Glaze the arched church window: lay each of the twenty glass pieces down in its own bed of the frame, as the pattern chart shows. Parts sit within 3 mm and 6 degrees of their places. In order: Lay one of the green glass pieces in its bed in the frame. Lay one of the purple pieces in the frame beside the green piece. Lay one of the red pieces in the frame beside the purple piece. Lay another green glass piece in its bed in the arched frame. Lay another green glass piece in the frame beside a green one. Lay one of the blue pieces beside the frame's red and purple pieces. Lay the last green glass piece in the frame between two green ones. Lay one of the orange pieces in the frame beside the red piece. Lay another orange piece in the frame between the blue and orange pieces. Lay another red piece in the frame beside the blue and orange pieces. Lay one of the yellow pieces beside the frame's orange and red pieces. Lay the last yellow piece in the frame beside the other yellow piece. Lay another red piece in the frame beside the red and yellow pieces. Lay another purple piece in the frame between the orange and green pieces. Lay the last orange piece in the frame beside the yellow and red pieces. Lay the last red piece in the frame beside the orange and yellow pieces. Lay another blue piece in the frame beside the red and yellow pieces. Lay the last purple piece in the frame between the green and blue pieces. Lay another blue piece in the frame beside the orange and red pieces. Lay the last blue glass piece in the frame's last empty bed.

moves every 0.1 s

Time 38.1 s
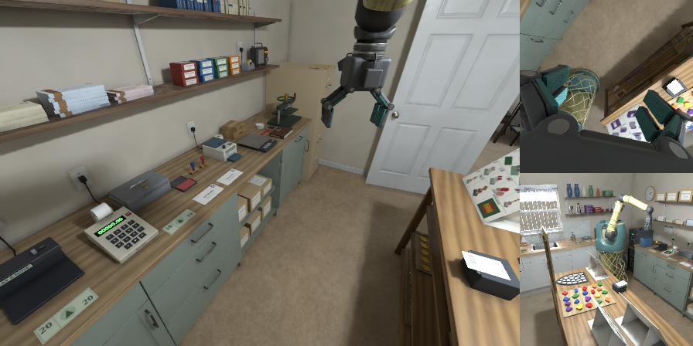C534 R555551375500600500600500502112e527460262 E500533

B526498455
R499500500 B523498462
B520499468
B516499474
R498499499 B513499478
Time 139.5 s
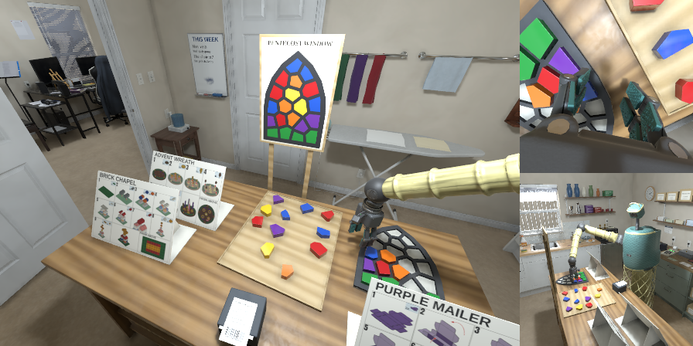C534 R596672392501600500483500599063e648541312 E500533

R440499518500535501500e456487539
R441499518500536501500e453488537
R441499517500536500500e451489535
R442499516500536500500e449490533
R442499517501536500500e447490530
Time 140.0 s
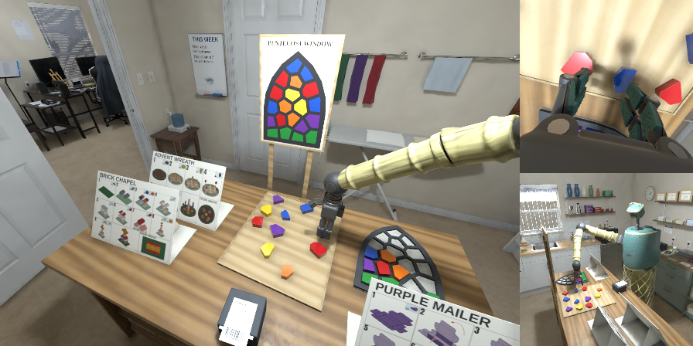C534 R564673401500600499549500587063e621534332 E500533

R442499518501536500500
R441499518500536501500
R440499517500535501500e444497522
R441500517500533500500e444499519
R442500518501530500500e443501517
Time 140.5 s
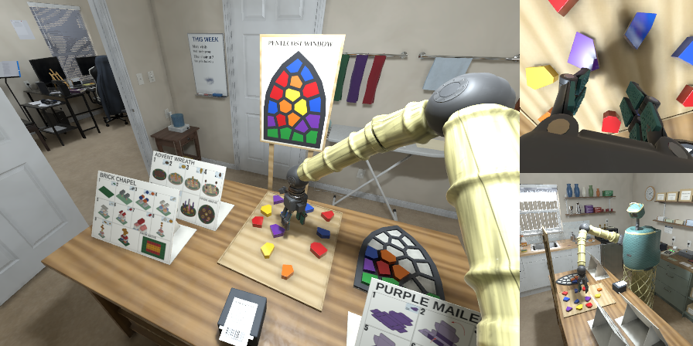C534 R531672411500600499593500537063e589531345 E500533

R442501518501527500500e444504515
R444504516500524500500e447508513
R448507515500520500500e452511511
R457508513501514501500e462513509
R467509510501506501500e472514507
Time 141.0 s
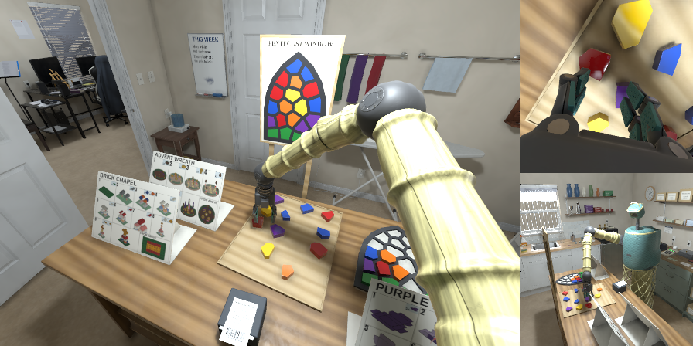C534 R502676419500600499600500496063e562537352 E500533

R479510507e482513505
R490511503501500500500e491511504
R496510501e496508503
R499506501e499505502
R501504500e500502501
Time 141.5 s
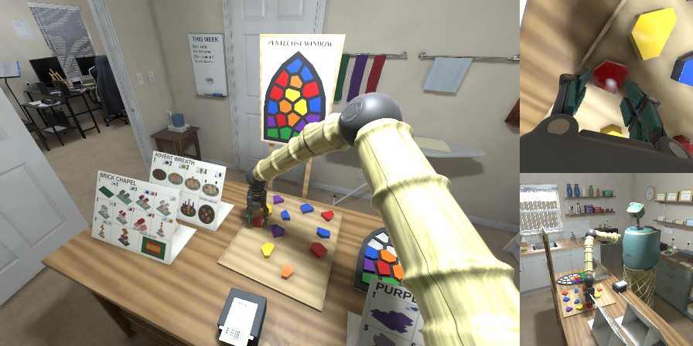C534 R495680421500600500600500495063e556542354 E500533

hold
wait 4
R500500500
hold
hold
R500503500
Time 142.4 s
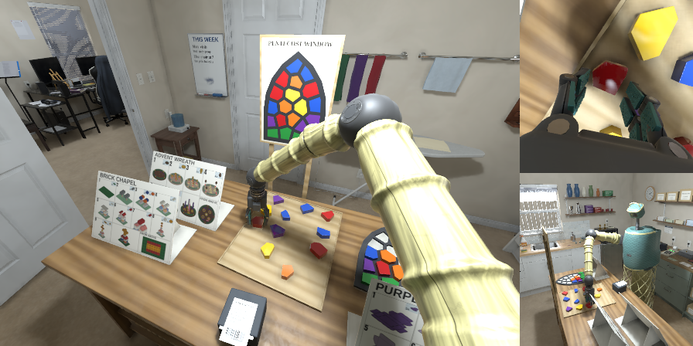C534 R495681421500600500600500495063e556542354 E500533

R499507500
R499509499
R500509499
R500507500
R500504500
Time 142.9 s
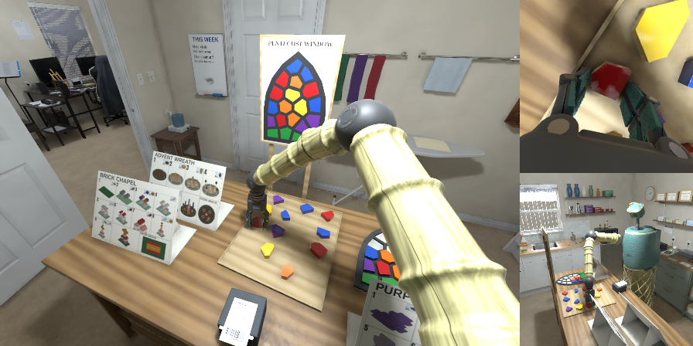C534 R495686421500600500600500495063e555545355 E500533

R500502500
R500501500500500500480
hold
hold
hold
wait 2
